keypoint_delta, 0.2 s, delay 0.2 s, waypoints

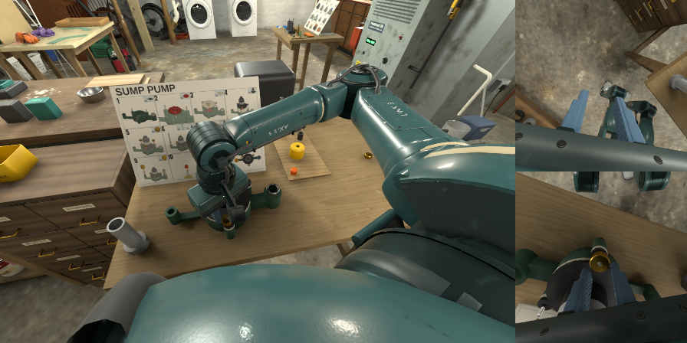R -79 393 234, -4 100 4, -74 0 -68, 27. L -495 220 -15, 0 100 0, 67 0 74, 36. Base. Head -31 47. Camera 485, 0 73 68, 100 0 0

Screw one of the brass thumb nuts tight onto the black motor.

R521499478496500504504500495 L501500501 B500500500
